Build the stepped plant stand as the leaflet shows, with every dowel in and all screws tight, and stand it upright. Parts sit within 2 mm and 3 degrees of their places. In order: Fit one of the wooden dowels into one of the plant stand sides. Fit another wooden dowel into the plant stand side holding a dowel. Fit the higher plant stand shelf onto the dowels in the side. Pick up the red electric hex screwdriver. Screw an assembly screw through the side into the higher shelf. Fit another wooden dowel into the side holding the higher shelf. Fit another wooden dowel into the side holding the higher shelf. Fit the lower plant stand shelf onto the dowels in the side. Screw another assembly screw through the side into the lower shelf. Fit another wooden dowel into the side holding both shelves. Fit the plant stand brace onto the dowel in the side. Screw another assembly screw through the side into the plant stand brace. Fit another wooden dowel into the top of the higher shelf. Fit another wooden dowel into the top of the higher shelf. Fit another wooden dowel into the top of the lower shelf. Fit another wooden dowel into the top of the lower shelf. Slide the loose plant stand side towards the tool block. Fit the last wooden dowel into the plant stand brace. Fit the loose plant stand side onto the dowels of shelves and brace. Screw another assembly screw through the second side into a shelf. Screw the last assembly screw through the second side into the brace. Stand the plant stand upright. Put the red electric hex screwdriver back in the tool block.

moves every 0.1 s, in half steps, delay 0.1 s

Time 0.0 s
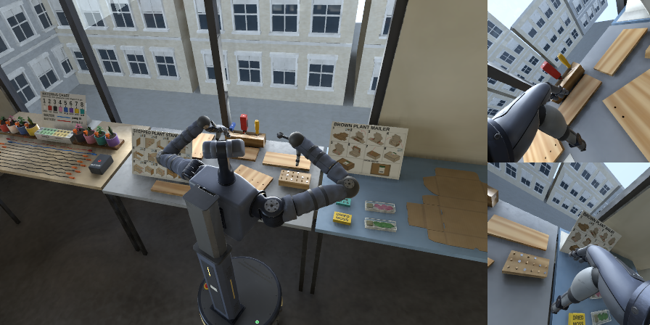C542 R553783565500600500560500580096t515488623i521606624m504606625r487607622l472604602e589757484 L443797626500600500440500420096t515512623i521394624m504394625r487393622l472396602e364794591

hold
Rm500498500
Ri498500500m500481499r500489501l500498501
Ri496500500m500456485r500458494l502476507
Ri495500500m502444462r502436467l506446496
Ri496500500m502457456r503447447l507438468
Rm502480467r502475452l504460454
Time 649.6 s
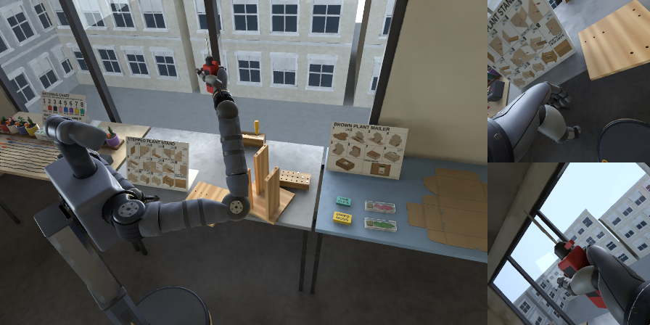C542 R449632522420493560559472575000t524533625i521547613m506533595r492532595l474544604e476701419 L352827519499598481490481402056t515488624i521418625m504418625r488417622l473415609e287750547

hold
hold
hold
hold
hold
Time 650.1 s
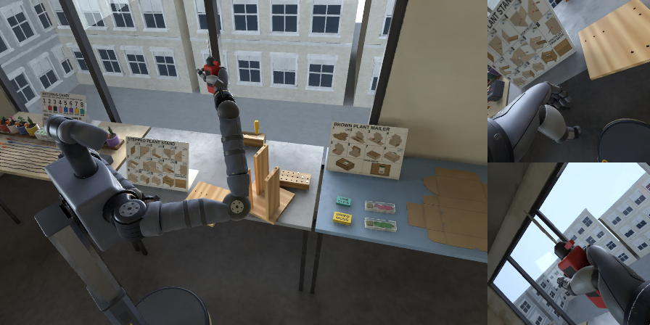C542 R450632523420493560559472575000t524533625i521547613m506533595r492532595l474544604e476702419 L353827520498598481490481402056t515488624i521418625m504418625r488417622l473415609e287750547

hold
hold
hold
L490496532502512504500
L476494567504524507500
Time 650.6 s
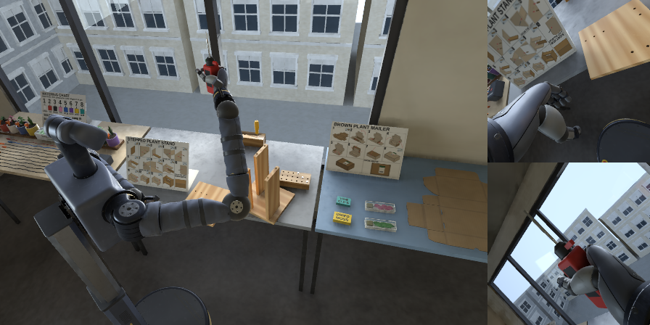C542 R450632523420493560559472575000t524533625i521547613m506533595r492532595l474544604e476702419 L352827522497598482487481403056t515489624i521418625m504418625r488417622l473415609e286748548

L469494586505530509500
L467494592506532508500
L469496591509534509500
L472498585515534510500
L473498577516532510500
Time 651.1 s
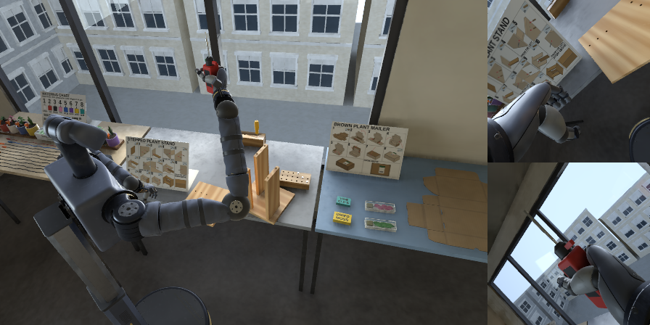C542 R450632523420493560559472575000t524533625i521547613m506533595r492532595l474544604e476702419 L343826546484598492460486409056t515489624i521418625m504418625r488417622l473415609e278732553

L473502573516530510500e486464507
L474504568518530509500
L476506562521530509500
L478510557521530509500
L479510554521530509500
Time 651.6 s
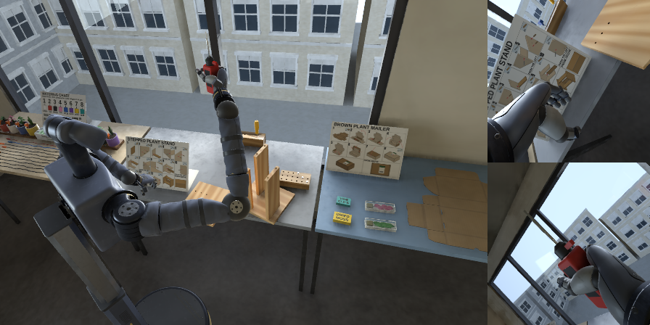C542 R450632523420493560559472575000t524533625i521547613m506533595r492532595l474544604e476701419 L336827565475596515437496423056t515489624i521418625m504418625r488417622l473415609e274725554

L479512550521528509500
L480514544523528510500
L482516539523526510500
L483518536523526510500
L482520534523526510500
